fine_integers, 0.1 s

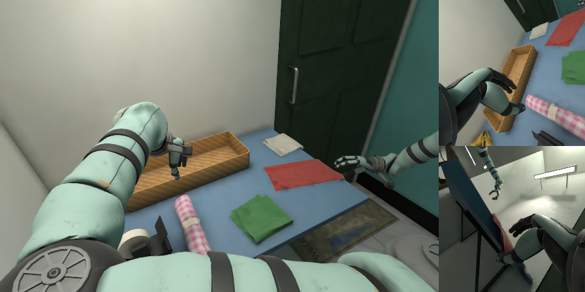R 525 -226 770, 44 76 -48, 11 49 87, 50, tips 13 8 105, 18 71 105, 3 71 105. L 546 358 1009, 0 1 -100, -85 52 1, 35, tips 13 -16 104, 18 -63 106, 4 -63 105. Base. Camera 86 427 1370, 77 -31 -56, -42 -91 -8
52474,-22607,77028,4550,24022,13669,4999,1251,810,10478,1756,7063,10506,319,7075,10543,54638,35828,100851,-15302,27391,145,3451,1264,-1564,10449,1799,-6269,10553,360,-6281,10545,0,0,0

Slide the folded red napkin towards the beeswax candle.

52683,-21977,76722,4565,23637,14202,5011,1255,803,10477,1752,7080,10506,322,7078,10539,54836,36516,100909,-15697,27246,-42,3474,1276,-1544,10451,1796,-6276,10550,363,-6288,10542,-15,-23,0
